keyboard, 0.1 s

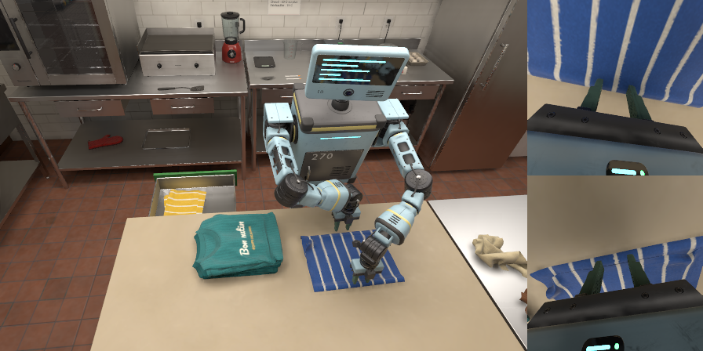R 388 1138 930, 0 100 -1, 99 0 15, 43. L 422 1157 680, 0 100 -1, 99 0 13, 43. Base. Camera 2004, 2 67 75, 100 -3 0

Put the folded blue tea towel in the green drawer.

L> f3
